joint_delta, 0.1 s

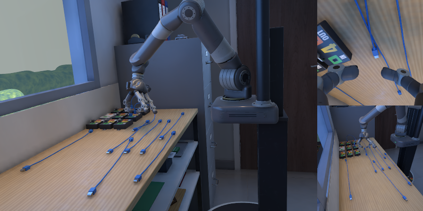R joints -50 31 -58 113 -107 -69 9, 564 111 89, 8 31 -95, -90 43 6, 39, tips 0 -32 158, 30 124 157, 0 30 160, -30 124 157. Torso joints 709. Base. Camera -11 1330 378, 33 -92 -19, -94 -32 -9

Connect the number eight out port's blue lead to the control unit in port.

R494515524537539557460501t500500500i500500500m500500500 B500500500
